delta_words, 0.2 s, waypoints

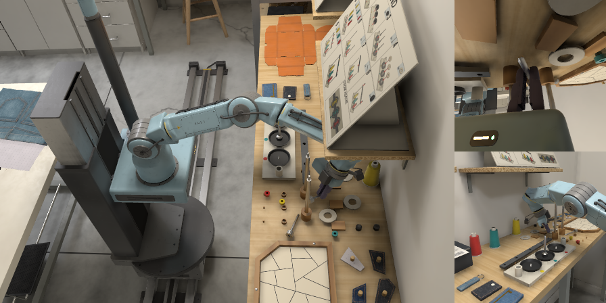R 187 1132 743, -38 90 -22, 45 -3 -89, 7. Base. Camera 1169, -8 77 64, 100 10 0

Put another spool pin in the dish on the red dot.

R right 6 up 13 away 22 tipnear 6 ccw 20 tipleft 1 close 6 B500500500
